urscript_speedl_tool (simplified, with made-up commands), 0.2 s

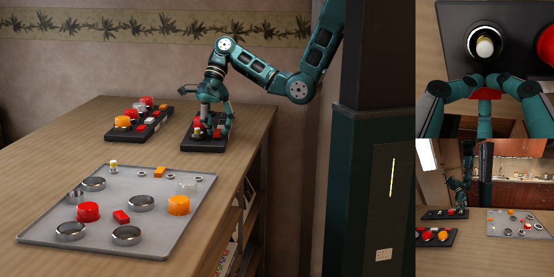R 13 506 1626, 2 100 0, 60 -1 80, 18, tips 0 -10 153, 9 5 153, -27 16 156. Base. Camera 1405, 0 31 95, 100 1 0

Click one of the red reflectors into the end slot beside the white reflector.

speedl(in_tool([-0.002, 0.001, 0.030, 0.00, 0.00, 0.00]), a=5)
rq_move(228)
set_thumb([0.000, 0.000, 0.000])
set_index([0.000, 0.000, 0.000])
set_middle([0.000, 0.000, 0.000])
set_base([0.000, 0.000, 0.00])
